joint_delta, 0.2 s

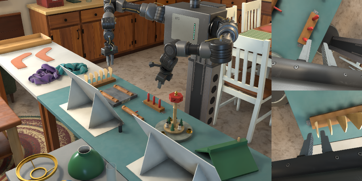R joints 111 60 -128 120 -68 0 -122, 419 -413 140, 0 0 -100, 100 -3 0, 20. L joints 91 33 -97 113 -61 13 -81, 439 106 171, -18 -41 -89, -93 -22 29, 28. Torso joints 728. Base. Camera 1530 1144 912, -58 -67 -46, -75 66 -1

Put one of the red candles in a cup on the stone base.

L527415472472435473563500 B500500500
